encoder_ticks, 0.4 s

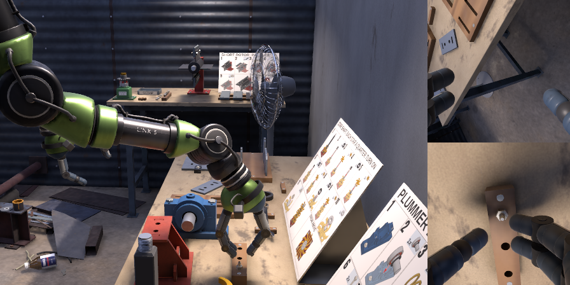R joints -8 11 64 -26 -41 -139, 573 -188 871, 0 0 -100, -94 33 0, 19, tips 0 -18 145, 12 18 146, -12 18 147. L joints 3 -42 116 1 -68 10, 282 244 936, 70 14 -70, -68 -19 -71, 80, tips 0 50 145, 12 -48 146, -12 -48 146. Torso joints 837. Base. Camera 287 -1050 1350, 24 93 -27, 97 -25 0
1962,2172,2779,1752,1576,469,19,0,-18,145,12,18,146,-12,18,147,2085,1568,3366,2063,1274,2162,80,0,50,145,12,-48,146,-12,-48,146,837,0,0,2048

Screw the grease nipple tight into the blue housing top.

1961,2173,2754,1739,1601,484,19,0,-19,145,12,18,146,-12,18,146,2086,1567,3368,2064,1273,2160,80,0,49,145,12,-48,146,-12,-48,146,839,0,0,2048
